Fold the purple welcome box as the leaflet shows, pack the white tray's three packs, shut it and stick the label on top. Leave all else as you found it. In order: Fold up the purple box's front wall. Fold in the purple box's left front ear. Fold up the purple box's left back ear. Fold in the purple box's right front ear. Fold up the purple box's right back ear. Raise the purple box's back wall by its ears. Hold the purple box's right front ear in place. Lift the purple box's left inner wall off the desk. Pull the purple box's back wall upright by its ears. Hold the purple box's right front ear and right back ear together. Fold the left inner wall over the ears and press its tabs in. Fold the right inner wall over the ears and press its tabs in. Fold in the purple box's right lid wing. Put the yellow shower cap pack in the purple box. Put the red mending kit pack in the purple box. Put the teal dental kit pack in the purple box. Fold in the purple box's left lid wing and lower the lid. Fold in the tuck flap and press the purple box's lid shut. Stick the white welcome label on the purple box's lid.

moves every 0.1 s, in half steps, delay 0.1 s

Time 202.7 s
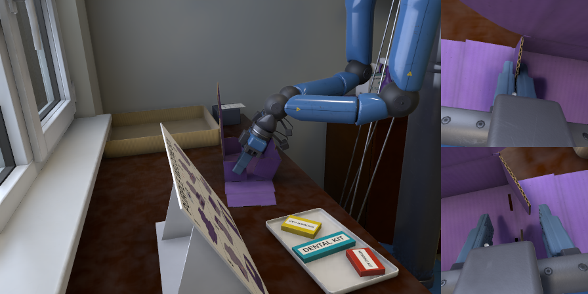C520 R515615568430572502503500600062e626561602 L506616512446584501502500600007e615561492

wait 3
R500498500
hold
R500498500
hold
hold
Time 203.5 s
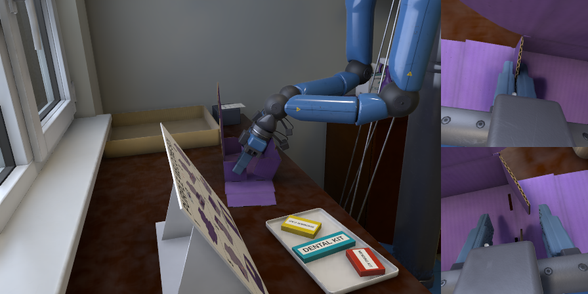C520 R515614568430572502502500600062e626561602 L506616512446584501502500600007e615561492

R500500498500500498460
R500500498500500498460
R498500500500500500460
hold
R500502500500500500460
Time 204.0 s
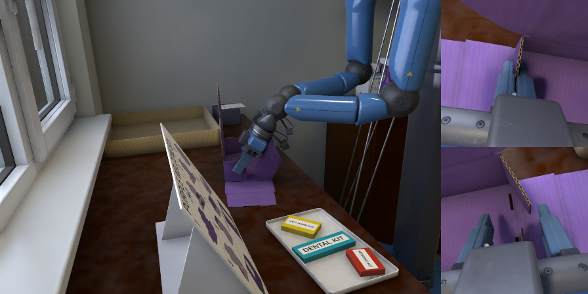C520 R515614567431572502502500600054e626561602 L506616512446584501502500600007e615561492

R500500500500500500468
R500500500
hold
hold
hold
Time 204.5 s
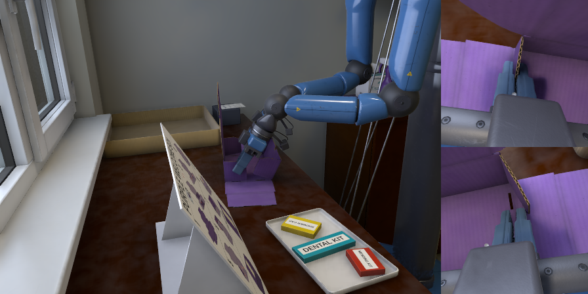C520 R515614567431572501502500600007e626561602 L506616512446584501502500600007e615561492

hold
R496506498500500494500
R494510494500500486500
R494512496501500482500
R492514498501500480500
R492514500501500480500
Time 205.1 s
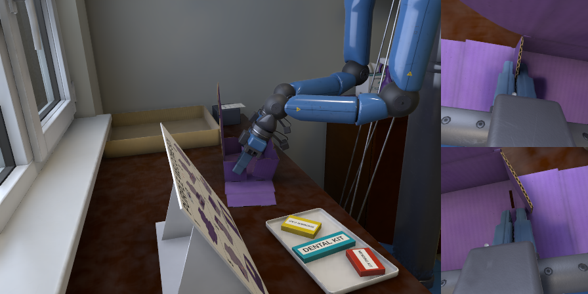C520 R514616567439579501502500600007e623561600 L506616512446584501502500600007e615561492

R494514500501502480500
R494514500501502480500
R494516500501500480500
R494516500501500480500
R496516500501502482500
